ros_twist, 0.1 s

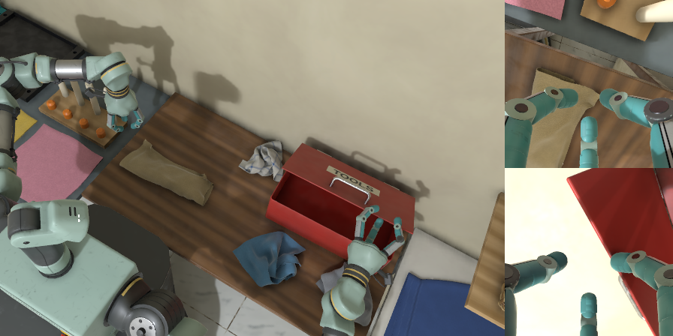R 518 -556 272, 100 -1 9, 6 86 -50, 49, tips 0 -33 146, 27 17 146, -28 16 146. L 488 225 115, 0 0 -100, 65 76 0, 26, tips 0 21 147, 18 -10 147, -19 -10 147. Base. Camera -85 -412 1232, 49 18 -85, 49 -87 10

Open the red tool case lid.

right_twist: {linear: {x: 0.033, y: 0.000, z: 0.044}, angular: {x: 0.00, y: -0.05, z: 0.00}}
right_gripper: {position: 0.050}
right_thumb: {thumb_x: 0.000, thumb_y: 0.000, thumb_z: 0.000}
right_index: {index_x: 0.014, index_y: 0.004, index_z: 0.000}
right_middle: {middle_x: 0.000, middle_y: 0.000, middle_z: 0.000}
left_twist: {linear: {x: 0.000, y: 0.000, z: 0.000}, angular: {x: 0.00, y: 0.00, z: 0.00}}
left_gripper: {position: 0.026}
left_thumb: {thumb_x: 0.000, thumb_y: 0.000, thumb_z: 0.000}
left_index: {index_x: 0.000, index_y: 0.000, index_z: 0.000}
left_middle: {middle_x: 0.000, middle_y: 0.000, middle_z: 0.000}
cmd_vel: {linear: {x: 0.000, y: 0.000}, angular: {z: 0.00}}
